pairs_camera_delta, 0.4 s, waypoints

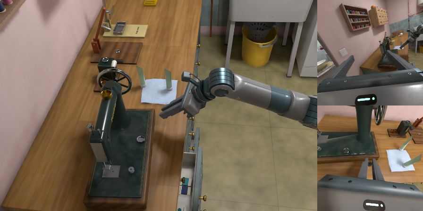R 22 24 1141, -63 36 69, 29 -71 64, 15. L -126 298 587, -41 -59 70, 91 -23 34, 128. Camera 934, -8 -68 -73

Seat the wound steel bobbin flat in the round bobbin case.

R: position x=-58 y=+30 z=-56 rotation rx=-0.1 ry=-0.1 rz=+0.0 grip=-15 | L: position x=+0 y=+0 z=+0 rotation rx=+0.1 ry=+0.0 rz=+0.0
